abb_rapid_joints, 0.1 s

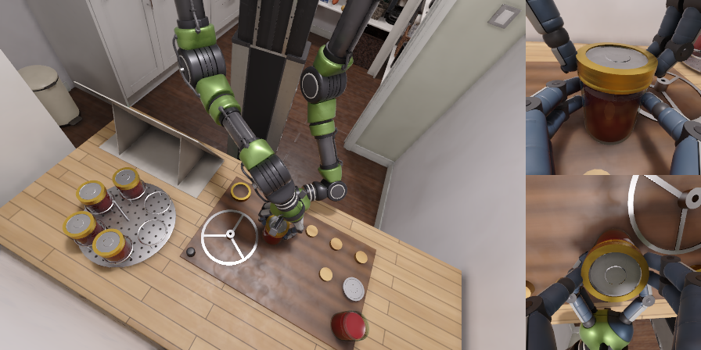R joints -49 13 73 24 -53 140, 393 194 107, 0 0 -100, -18 -98 1, 63, tips 0 -39 145, 12 40 146, -12 41 147. L joints 45 -12 58 71 -96 -39, 380 196 63, 91 -37 -21, -38 -93 0, 64, tips 0 40 145, 12 -41 147, -12 -41 147. Torso joints 807. Base. Camera 703 122 800, -56 -2 -83, -26 95 15
T_ROB_R: MoveAbsJ [-49.0,12.8,73.2,24.4,-53.3,140.2], vmax, fine, tool0;
T_ROB_R: g_MoveTo 63.1;
T_ROB_R: Set_thumb [0.0,-39.5,144.6];
T_ROB_R: Set_index [11.5,40.2,146.5];
T_ROB_R: Set_middle [-11.5,41.3,146.6];
T_ROB_L: MoveAbsJ [44.8,-12.5,58.2,71.2,-95.9,-39.0], vmax, fine, tool0;
T_ROB_L: g_MoveTo 63.8;
T_ROB_L: Set_thumb [0.0,40.0,145.0];
T_ROB_L: Set_index [11.5,-41.0,147.1];
T_ROB_L: Set_middle [-11.5,-40.8,147.2];
Set_torso [807.4];
Set_base [0.0,0.0,0.0];

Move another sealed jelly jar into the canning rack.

T_ROB_R: MoveAbsJ [-50.1,12.0,74.1,19.6,-50.1,148.1], vmax, fine, tool0;
T_ROB_R: g_MoveTo 48.5;
T_ROB_R: Set_thumb [0.0,-11.0,137.8];
T_ROB_R: Set_index [11.5,15.9,142.4];
T_ROB_R: Set_middle [-11.5,16.2,141.7];
T_ROB_L: MoveAbsJ [44.4,-13.6,59.3,72.9,-93.9,-38.6], vmax, fine, tool0;
T_ROB_L: g_MoveTo 48.7;
T_ROB_L: Set_thumb [0.0,28.9,143.7];
T_ROB_L: Set_index [11.5,-29.2,145.7];
T_ROB_L: Set_middle [-11.5,-29.0,145.8];
Set_base [0.2,0.0,0.0];
